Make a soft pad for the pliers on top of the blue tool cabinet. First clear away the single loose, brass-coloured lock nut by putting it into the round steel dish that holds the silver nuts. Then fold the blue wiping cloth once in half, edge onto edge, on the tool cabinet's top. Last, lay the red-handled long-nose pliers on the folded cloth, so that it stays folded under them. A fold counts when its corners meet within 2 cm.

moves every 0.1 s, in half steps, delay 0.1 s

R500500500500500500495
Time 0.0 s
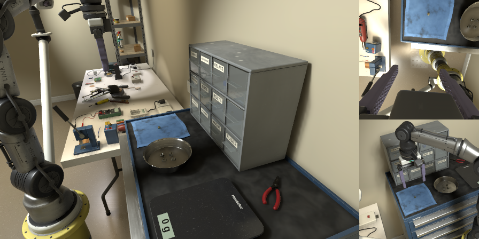C529 R437542419500600500531500405080e407500356

R510510502
R524526504500500500489
R540546505
R553562508500500500492
R560568509
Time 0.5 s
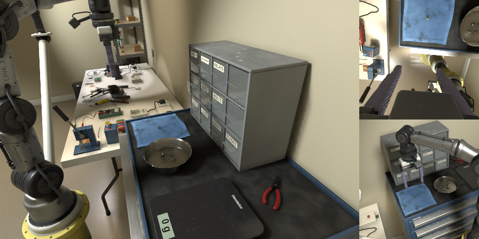C529 R444549419500600500531500405061e408501357

R564570509500500500492
R564572509
R564572509499500498491
R564572509
R563572509502500499492
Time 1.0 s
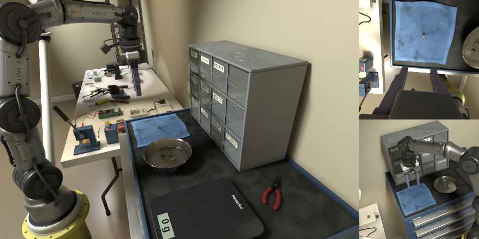C529 R461569422500600499531500405042e416503364

R558576509
R553580508499498498497
R540582505499498498500
R524582504
R514568502
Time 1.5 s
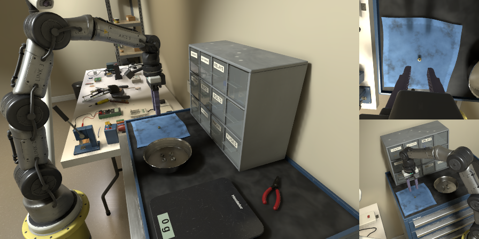C529 R475590424500600500532500405031e426508372

R504548500
R500526500
R500510500
R500502500
hold
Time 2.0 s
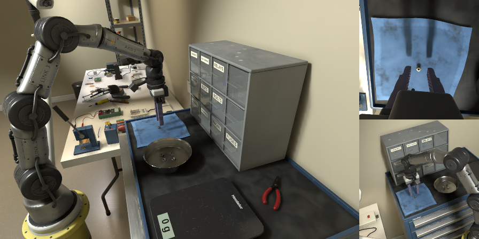C529 R476600424500600500532500405031e429510375

hold
R497508499
R493520499
R492526497
R496526500
R498518501
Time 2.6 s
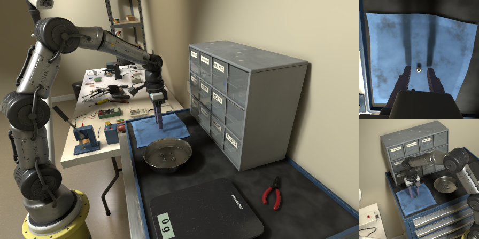C529 R475604424500600500532500405031e429511375

hold
hold
R500500500500500500469
hold
hold
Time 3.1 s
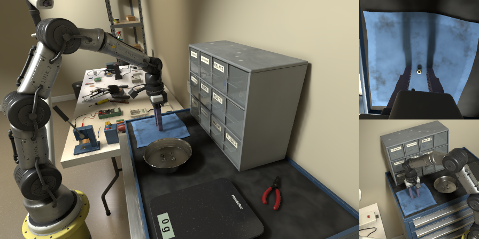C529 R475606424500600500532500405021e430511376

hold
hold
R500484500
R501458497
R507438483
R516430459
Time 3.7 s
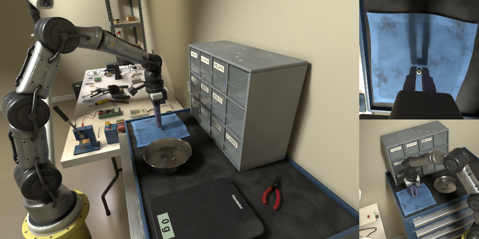C529 R475601424500600500532500405010e429510375

R525446432
R533476413
R537498402
R538506399
R537506402
